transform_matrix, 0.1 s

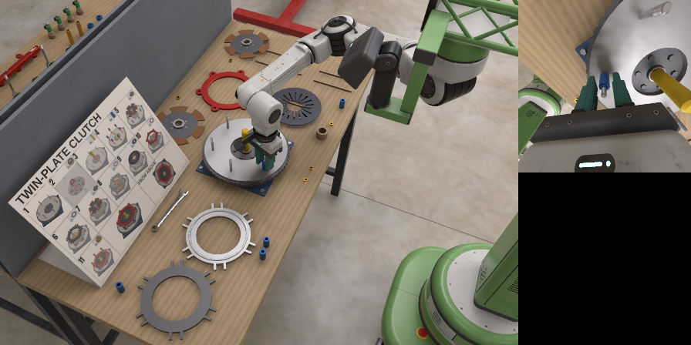R 733 128 75, 0 0 -100, 94 -35 0, 30. Base. Camera 350 1010 1250, 26 -56 -79, -91 -42 0
matrix: 0.354 0.935 -0.003 0.733 0.935 -0.354 0.003 0.128 0.002 -0.004 -1.000 0.075; gripper: 0.030
base: 0.000 0.000 0.000

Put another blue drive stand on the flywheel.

matrix: 0.354 0.935 -0.002 0.732 0.935 -0.354 0.005 0.127 0.004 -0.003 -1.000 0.088
